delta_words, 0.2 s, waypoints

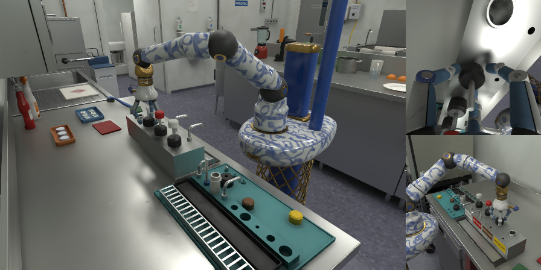R -229 403 994, 0 100 -1, 90 1 44, 55, tips 0 -36 147, 31 17 147, -30 18 146. Base. Camera 1429, 0 43 90, 100 1 0

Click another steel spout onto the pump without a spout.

R up 22 close 1t500500500i500501500m500500500 B500500500
